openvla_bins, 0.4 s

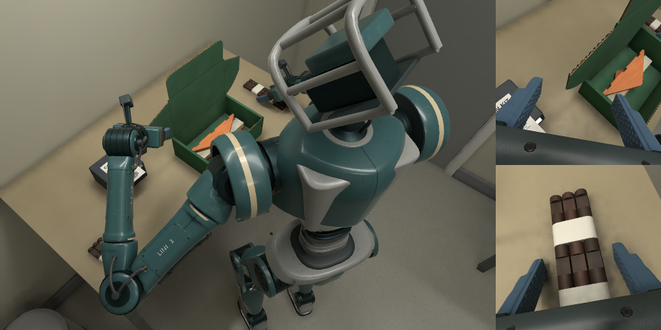R 71 -275 1360, -59 2 81, 63 -62 47, 76. L -262 -93 950, 2 -22 98, 100 9 0, 80. Base. Camera 973, 5 -57 -82

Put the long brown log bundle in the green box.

128 128 128 128 128 128 74 128 128 128 128 128 128 186 128 128 128
